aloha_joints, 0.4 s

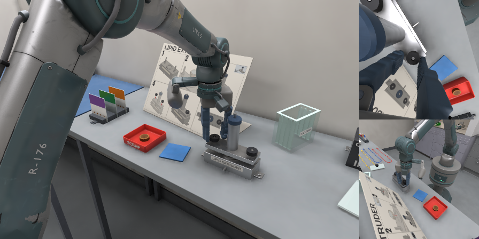R joints 16 33 86 0 61 -35, 614 -163 77, 0 0 -100, -33 94 0, 36. Torso joints 32. Camera -7 -267 473, 84 26 -47, 28 -96 -4
[0.273, 0.582, 1.495, 0.000, 1.060, -0.611, 0.40, 0.032]

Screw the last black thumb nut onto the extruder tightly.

[0.288, 0.551, 1.550, 0.000, 1.038, -1.544, 0.40, 0.032]
